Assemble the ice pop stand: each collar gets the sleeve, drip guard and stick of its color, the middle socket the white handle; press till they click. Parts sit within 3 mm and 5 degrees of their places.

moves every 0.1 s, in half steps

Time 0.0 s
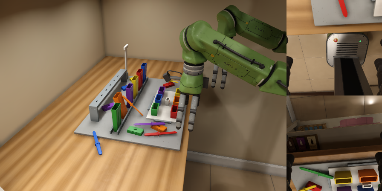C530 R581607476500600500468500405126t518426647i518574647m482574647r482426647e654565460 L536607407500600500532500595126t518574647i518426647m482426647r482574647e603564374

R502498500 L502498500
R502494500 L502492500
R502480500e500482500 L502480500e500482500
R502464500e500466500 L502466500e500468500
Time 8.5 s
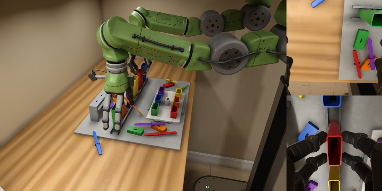C530 R495613507500600500597500476016t518485646i518517646m482516646r482484646e572554499 L480604403500600500524500597126t518574647i518426647m482426647r482574647e557553400

hold
R503492497r500520491
R512468489
R526446476
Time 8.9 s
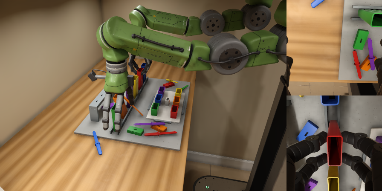C530 R496610506500600500597500476015t518485646i518516646m482515646r482485646e573553499 L480604403500600500524500597126t518574647i518426647m482426647r482574647e557553400

R547438451
R564440427e550480475
R569456410e551488473 Le496506501
R566474400e545504472 L502498500
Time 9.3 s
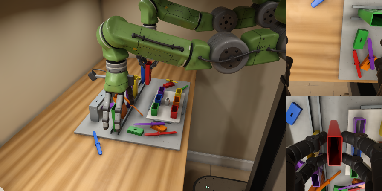C530 R507598491499600500597501476015t518485646i518516646m482515646r482485646e584550494 L480603403500600500524500597126t518574647i518426647m482426647r482574647e557553400

R563490392e537516474 Le496506501
R558496389e531514475 Le498496500
R557500392
R557500394
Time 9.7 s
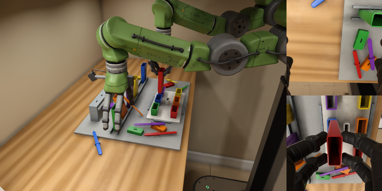C530 R520596468499600501597501476015t518485646i518516646m482515646r482485646e592553489 L480604403500600500524500597126t518574647i518426647m482426647r482574647e556554400

R556500398
R550502409
R540504428
R528506449
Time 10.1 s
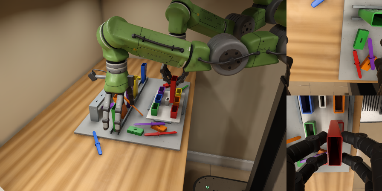C530 R530597449499600501597501476015t518485646i518516646m482515646r482485646e595555484 L480603403500600500524500597126t518574647i518426647m482426647r482574647e556554400

R515504474498500498500
hold
hold
hold
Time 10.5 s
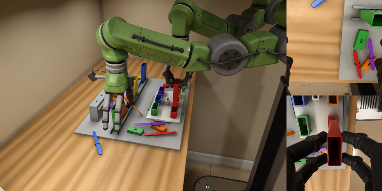C530 R531597445500600500597500476015t518485646i518516646m482515646r482485646e595555483 L480604403500600500524500597126t518574647i518426647m482426647r482574647e556554400

hold
hold
R502500502
R500502502
hold
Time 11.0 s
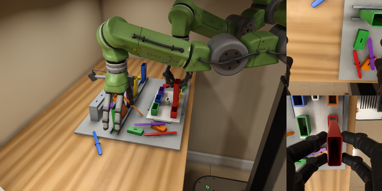C530 R531598445500600500597500476015t518485646i518516646m482515646r482485646e595555483 L480604403500600500524500597126t518574647i518426647m482426647r482574647e556554400

hold
hold
R500512502500498498500
R498524500502496498500
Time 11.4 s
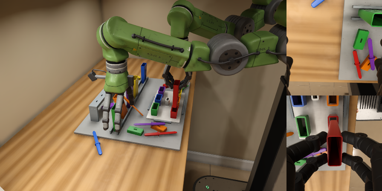C530 R531600445501600500597499477015t518485646i518516646m482515646r482485646e595556483 L480603403500600500524500597126t518574647i518426647m482426647r482574647e556554400

R498524500
R502520500
R504526501
R502532502
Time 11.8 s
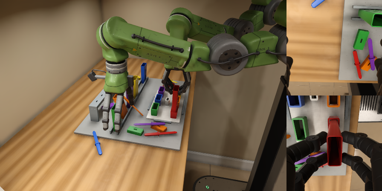C530 R531606445502600501597499478015t518485646i518516646m482515646r482485646e595559483 L480604403500600500524500597126t518574647i518426647m482426647r482574647e556554400

R502530502
R502526502
R502518502
R502510502
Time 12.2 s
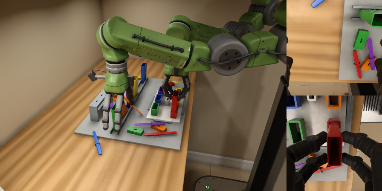C530 R531611445502600501597499478015t518485646i518516646m482515646r482485646e595562484 L480604403500600500524500597126t518574647i518426647m482426647r482574647e556554400

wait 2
Rt500511495i500484493m500485494r500515494
Rt500504498i500494498m500495498r500505498
Rt500499500i500501500m500501500r500499500
Rt500499500i500501500m500501500r500499500
Rt500498500i500502500m500502500r500499500
Rt500498500i500502500m500502500r500498500
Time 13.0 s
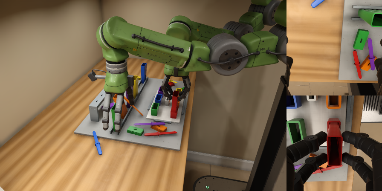C530 R531611445502600501597499478019t518483646i518518646m482518646r482482646e595562484 L480604403500600500524500597126t518574647i518426647m482426647r482574647e556554400

R502498502t500494500i500506500m500506500r500494500
Rt500488500i500511500m500511500r500488500
hold
hold
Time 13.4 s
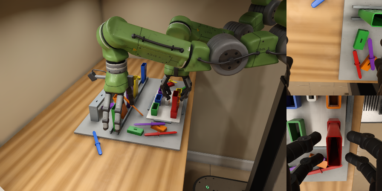C530 R531611445502600501597499478039t518473646i518527646m482527646r482473646e595562484 L480604403500600500524500597126t518574647i518426647m482426647r482574647e556554400

hold
Rm500502501r500499501
R500494502
R492474510
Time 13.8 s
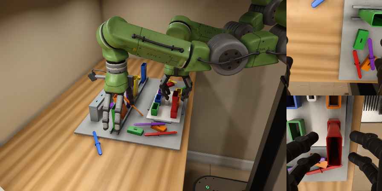C530 R531611445502600501598499478043t518471646i518530646m482530647r482470647e595562484 L480604403500600500524500597126t518574647i518426647m482426647r482574647e556554400

R480454523
R455460548
R432478572
R420490585500502500500
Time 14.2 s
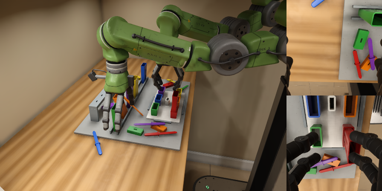C530 R521603455502600500597498478043t518471646i518530646m482530647r482470647e589557484 L480603403500600500524500597126t518574647i518426647m482426647r482574647e556554400

R417496587
R417498587
R420500585501500504500
R427500579
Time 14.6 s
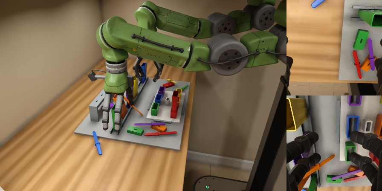C530 R502603474502600500597498477043t518471646i518530646m482530647r482470647e576554488 L480604403500600500524500597126t518574647i518426647m482426647r482574647e556554400

R433502570501502504500
R448510554
R467516536
R486512519
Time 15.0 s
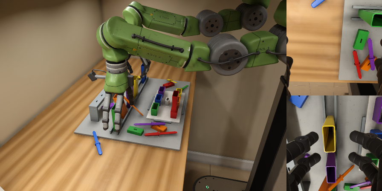C530 R491605486501600500597499476043t518471646i518530646m482530647r482470647e567552492 L480604403500600500524500597126t518574647i518426647m482426647r482574647e556554400

hold
R502498500
hold
R502502500t500502501i500498501m500496500r500503500
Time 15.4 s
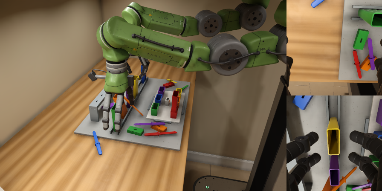C530 R490606486500600500597500476043t518471646i518530646m482530647r482470647e566552492 L480603403500600500524500597126t518574647i518426647m482426647r482574647e556554400

R502516500t500507501i500492501m500491500r500509500
R500530500498500502500t500511500i500488500m500487499r500513499
R500532500t500513500i500487500m500487500r500513500
R504526501t500507500i500493500m500494500r500506500
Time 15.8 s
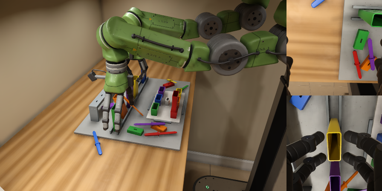C530 R489611486500600500597500476023t518481647i518520647m482519647r482481647e567555492 L480604403500600500524500597126t518574647i518426647m482426647r482574647e556554400

R504512501t500505499i500492498m500493498r500507498
R504504501t500509496i500485494m500485494r500515494
Rt500515492i500478489m500477489r500522489
Rt500514493i500479490r500521490
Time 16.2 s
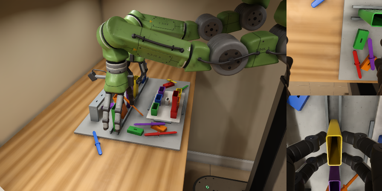C530 R490613486499600500597500476015t518485646i518516646m482516646r482484646e567556492 L480604403500600500524500597126t518574647i518426647m482426647r482574647e556554400

hold
R502494502i500480491r500520491
R512472499m500479491
R526450498
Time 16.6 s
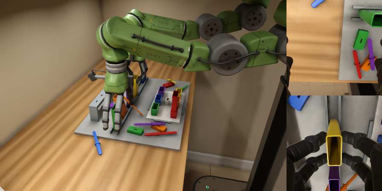C530 R490611486499600500597501476015t518485645i518516646m482515646r482485646e568555492 L480604403500600500524500597126t518574647i518426647m482426647r482574647e556554400

R554438495
R580440491
R598452491
R607468493
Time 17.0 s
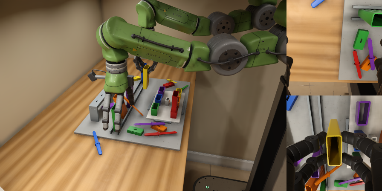C530 R505599485498600500597502476015t518485645i518516646m482515646r482485646e582554492 L480604403500600500524500597126t518574647i518426647m482426647r482574647e556554400

R609486495501498496500
R610496497
R604500498
R594502498
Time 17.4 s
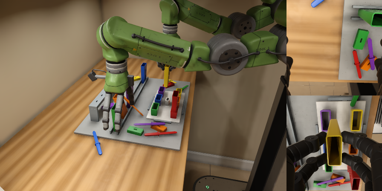C530 R528596484499600500597501477015t518485645i518516646m482515646r482485646e603555494 L480603403500600500524500597126t518574647i518426647m482426647r482574647e556554400

R577506498
R557508498
R533506499
hold
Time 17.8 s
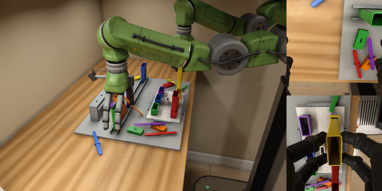C530 R540598483499600500597501477015t518485645i518516646m482515646r482485646e614556495 L480603403500600500524500597126t518574647i518426647m482426647r482574647e556554400

hold
hold
hold
hold
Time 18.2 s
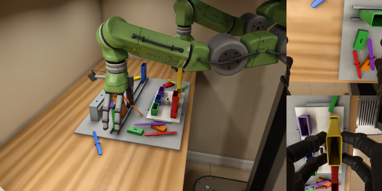C530 R540598483500600500597500477015t518485645i518516646m482515646r482485646e614556495 L480604403500600500524500597126t518574647i518426647m482426647r482574647e556554400

R502514498498500498500
R502528498497502497500
R500528498498502498500
R500522500
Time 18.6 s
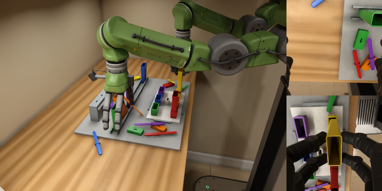C530 R540602483502600499597498476015t518485645i518516646m482515646r482485646e613558495 L480603403500600500524500597126t518574647i518426647m482426647r482574647e556554400

R502526500
R502532502
R504530501
R502526502
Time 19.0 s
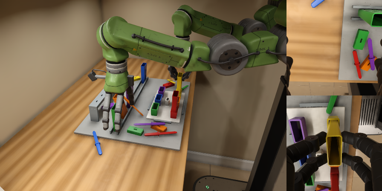C530 R540609483502600499597498476015t518485645i518516646m482515646r482485646e614562495 L480604403500600500524500597126t518574647i518426647m482426647r482574647e556554400

R502518500
R502510500
hold
hold
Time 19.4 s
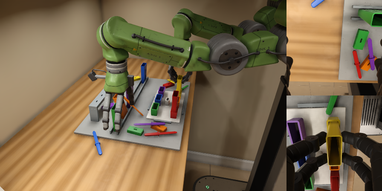C530 R540611483501600499597498476015t518485645i518516646m482515646r482485645e614563495 L480603403500600500524500597126t518574647i518426647m482426647r482574647e556554400

R502500500
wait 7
Rt500512495i500481492m500480491r500519492
Rt500506498i500491497m500490497r500510497
Rt500499500i500500501m500500501r500500501
Ri500501500m500501500r500499500
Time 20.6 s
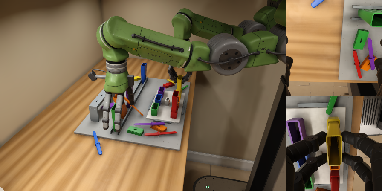C530 R540611483501600498597498476017t518483646i518517646m482517647r482483646e614563495 L480603403500600500524500597126t518574647i518426647m482426647r482574647e556554400

Rt500499500i500501500m500501500r500499500
Rt500498500i500502499m500502499r500498499
R502500502t500497500i500503500m500503500r500497500
Rt500490500i500510500m500510500r500490500
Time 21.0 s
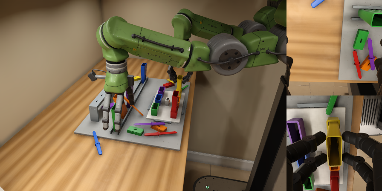C530 R540611483501600498597498476023t518480646i518519646m482519646r482481646e614563495 L480604403500600500524500597126t518574647i518426647m482426647r482574647e556554400

Rt500489500i500511500m500511500r500489500
Ri500509500m500509500r500491500
hold
Rt500499500
hold
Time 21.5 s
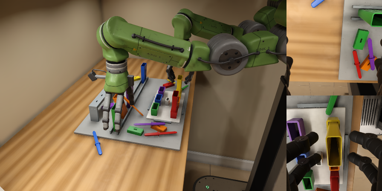C530 R540611483501600498597498476043t518470646i518529646m482529646r482471646e614563495 L480603403500600500524500597126t518574647i518426647m482426647r482574647e556554400

R497484505
R492462510
R476456530
R454468555
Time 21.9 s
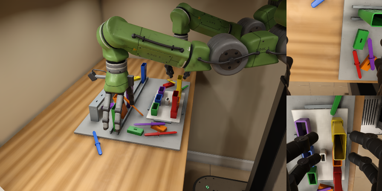C530 R537605486501600498597498476043t518470646i518530646m482530646r482471646e611560495 L480603403500600500524500597126t518574647i518426647m482426647r482574647e556554400

R437480571
R432492576502500502500
R432498576
R434500575
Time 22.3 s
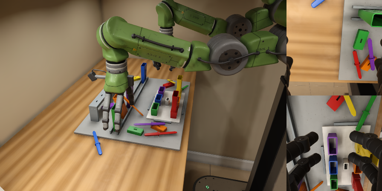C530 R523603502501600499597498476043t518470646i518530646m482530646r482471646e597557497 L480604403500600500524500597126t518574647i518426647m482426647r482574647e556554400

R434498575
R432498576
R436500573503500503500
R441502568
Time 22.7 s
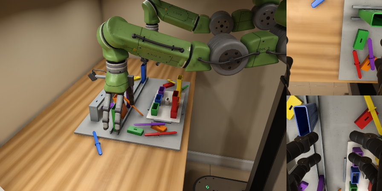C530 R508603518501600499597498476043t518470646i518530646m482530646r482471646e582554503 L480603403500600500524500597126t518574647i518426647m482426647r482574647e556554400

R452508553
R465516538
R482514520
R495506507
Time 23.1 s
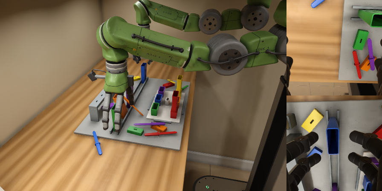C530 R500606527501600499597499476043t518470646i518530646m482530646r482471646e573553507 L480604403500600500524500597126t518574647i518426647m482426647r482574647e556554400

hold
hold
hold
hold
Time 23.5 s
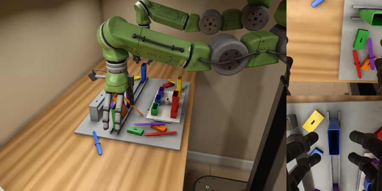C530 R500606527500600500597500476043t518470646i518530646m482530646r482471646e574554507 L480603403500600500524500597126t518574647i518426647m482426647r482574647e556554400

hold
R502500498
hold
hold
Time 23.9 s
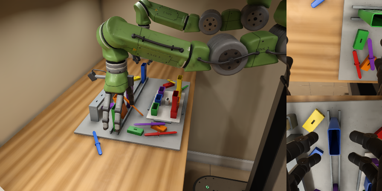C530 R500606527500600500597500476043t518470646i518530646m482530646r482471646e574554507 L480604403500600500524500597126t518574647i518426647m482426647r482574647e556554400

R502500500t500499500
R502514500t500505500i500495500m500494500r500505500
R502528500500500502500t500510500i500489500m500489500r500511500
R502530500t500511500i500489500m500488500
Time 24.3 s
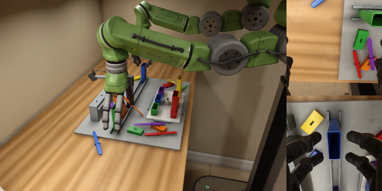C530 R500610527500600500597500476030t518477646i518523646m482523647r482477646e574556507 L480604403500600500524500597126t518574647i518426647m482426647r482574647e556554400

R502524500t500510500i500489500m500488500r500511500
R504514499t500502501i500498500m500499500r500501500
Rt500504499i500493498m500493498r500507498
Rt500509496i500486494m500485493r500515494
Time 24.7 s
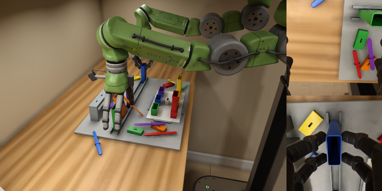C530 R500613527500600500597500476018t518483646i518517646m482516646r482483646e574557506 L480603403500600500524500597126t518574647i518426647m482426647r482574647e556554400

Rt500515494i500478491m500477490r500523491
Rm500479491r500521491
R502494500i500481492
R506476489
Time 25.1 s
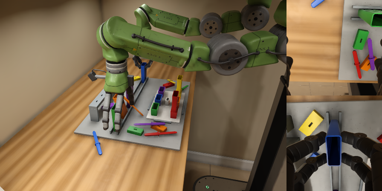C530 R500612527500600500597500476015t518484646i518515645m482515645r482484645e574557506 L480604403500600500524500597126t518574647i518426647m482426647r482574647e556554400

R510460471
R518458443
R527462416
R530470403
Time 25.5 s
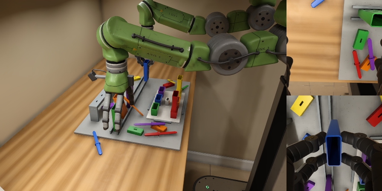C530 R504604513499600500597501476015t518484646i518515645m482515645r482484645e579556502 L480603403500600500524500597126t518574647i518426647m482426647r482574647e556554400

R530476402
R528478402
R528478404
R528478404498498498500
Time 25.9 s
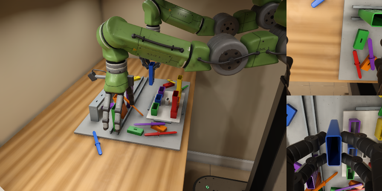C530 R510599491499600501597501476015t518484646i518515645m482515645r482484645e585556495 L480604403500600500524500597126t518574647i518426647m482426647r482574647e556554400

R528480404
R529482408500500498500
R527488418
R520502440
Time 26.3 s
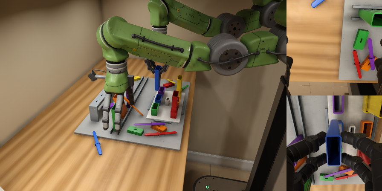C530 R515596472500600501597501477015t518484646i518515645m482515645r482484645e588555489 L480604403500600500524500597126t518574647i518426647m482426647r482574647e556554400

R512514463498500498500
R506510482
hold
R502500502
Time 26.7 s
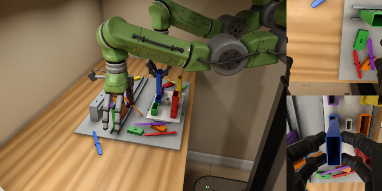C530 R516598469500600500597500476015t518484646i518515645m482515645r482484645e588556488 L480604403500600500524500597126t518574647i518426647m482426647r482574647e556554400

hold
R502502502
R502514502
R502526500498500502500
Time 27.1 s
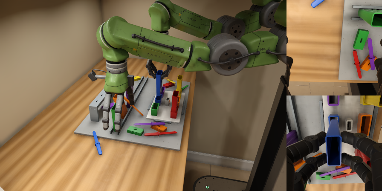C530 R516600469500600500597500476015t518484646i518515645m482515645r482484645e588557488 L480604403500600500524500597126t518574647i518426647m482426647r482574647e556554400

R502526500
R502522502500500502500
R504524501
R504530501
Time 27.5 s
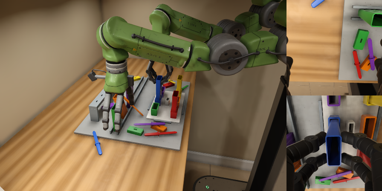C530 R516606469499600500597501476015t518484646i518515645m482515645r482484645e589561488 L480604403500600500524500597126t518574647i518426647m482426647r482574647e556554400

R502530502
R502526500
R502518500
R502510502
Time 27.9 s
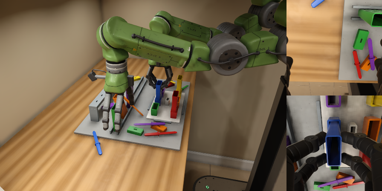C530 R516611469499600500597501476015t518484646i518515645m482515645r482484645e590564488 L480604403500600500524500597126t518574647i518426647m482426647r482574647e556554400

hold
hold
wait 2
Rt500506497i500490496m500490496r500511496 Lt500494500i500506500m500506500r500494500
Rt500499500i500499500m500499500r500501500 Lt500489500i500511500m500511500r500489500
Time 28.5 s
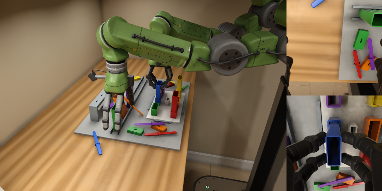C530 R516611469499600500597501476015t518484646i518515645m482515645r482484645e590564488 L480604403500600500524500597126t518573647i518427647m482427647r482573647e556554400

R502500502i500501500m500501500r500499500 Lt500489500i500512500m500512500r500488500
Rt500499500i500502500m500501500r500499500 Lt500491500i500511500m500511500r500489500
Rt500498500i500502500m500502500r500498500 Lt500493500i500511500m500511500r500489500
Rt500497500i500502500m500502500r500498500 Lt500494500i500511500m500511500r500489500
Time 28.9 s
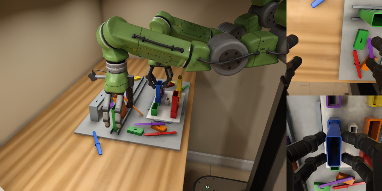C530 R516611469499600500597501476020t518482646i518518645m482517646r482482646e590564488 L480604403500600500524500597101t518559647i518442647m482442647r482558647e556554400

Rt500495500i500505500m500506500r500495500 Lt500495500i500511500m500511500r500489500
Ri500505501 Lt500494500i500511500m500511500r500489500
Rt500497501i500505501m500505501r500496501 Lt500493500i500511500m500511500r500489500
Rt500498501 Lt500492500i500511500m500511500r500489500
